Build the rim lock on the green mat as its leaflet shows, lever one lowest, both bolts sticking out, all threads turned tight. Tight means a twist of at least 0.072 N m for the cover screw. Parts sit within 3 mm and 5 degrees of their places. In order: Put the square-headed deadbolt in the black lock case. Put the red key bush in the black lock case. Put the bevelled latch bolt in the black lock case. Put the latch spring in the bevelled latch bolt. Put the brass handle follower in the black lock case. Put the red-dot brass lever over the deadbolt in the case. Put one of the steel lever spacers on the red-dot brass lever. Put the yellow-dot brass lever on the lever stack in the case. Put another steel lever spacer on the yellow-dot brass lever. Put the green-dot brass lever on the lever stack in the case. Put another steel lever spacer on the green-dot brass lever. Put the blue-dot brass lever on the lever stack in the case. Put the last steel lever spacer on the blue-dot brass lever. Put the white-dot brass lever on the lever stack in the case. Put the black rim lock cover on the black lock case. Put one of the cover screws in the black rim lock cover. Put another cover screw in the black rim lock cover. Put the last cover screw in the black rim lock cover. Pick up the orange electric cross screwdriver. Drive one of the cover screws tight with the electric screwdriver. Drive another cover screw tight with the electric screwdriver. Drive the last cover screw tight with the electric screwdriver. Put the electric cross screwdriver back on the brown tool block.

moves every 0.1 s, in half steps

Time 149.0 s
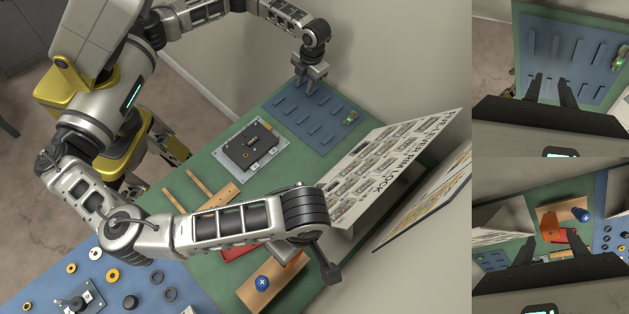C562 R523670284500600500426500433061e454636282 L549712421499600501562502421032e499662471

hold
R500510500
R500522500
R500538500
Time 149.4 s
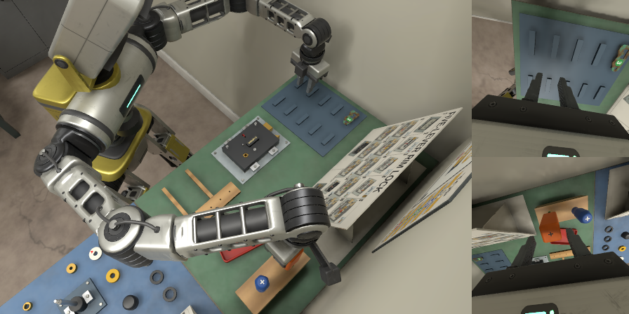C562 R523672284500600500426500433061e453637282 L549712421499600501562502421032e499662471

R500550500
R500556500
R500552500
R500542502
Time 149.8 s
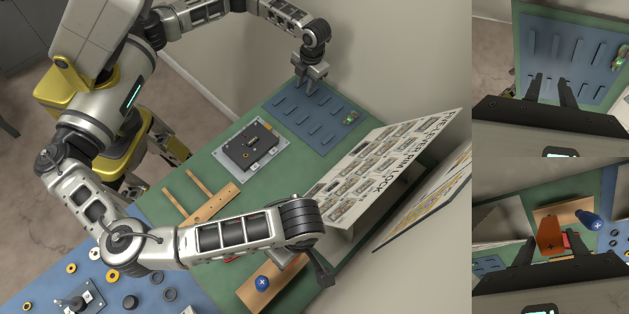C562 R523684284500600500426500433061e452643278 L549712421499600501562502421032e499662471

R500528502
R500512500
hold
R500500500
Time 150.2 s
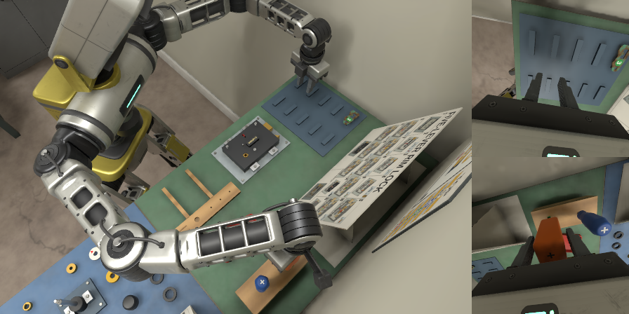C562 R523687284500600500426500433061e452644277 L549712421499600501562502421032e499662471

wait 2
R500500500500500500460
R500500500500500500460
R500500500500500500460
R500500500500500500490
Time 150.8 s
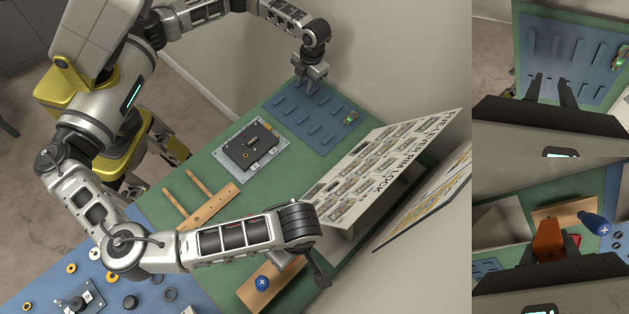C562 R523687284500600500426500433042e452644277 L549712421499600501562502421032e499662471

R500500500500500500490
R500500500500500500490
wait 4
R500480500
R500458500
R500428502
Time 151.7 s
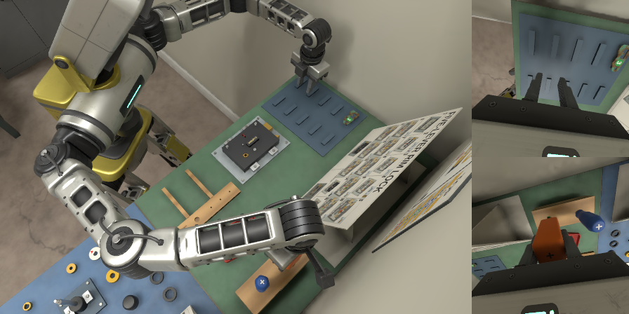C562 R523682284500600500426500433042e452643278 L549712421499600502562502421032e499662471

R499414506
R495414524
R492430549
R484460585e497474510
